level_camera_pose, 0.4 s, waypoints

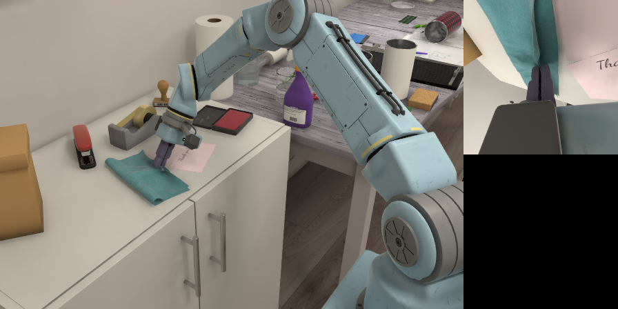R -161 623 962, -41 84 -35, 64 54 55, 1. Camera 1452, 0 53 85, 100 0 0
R460656490459584465564554555001

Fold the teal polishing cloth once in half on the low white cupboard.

R461656491461586467565551556000
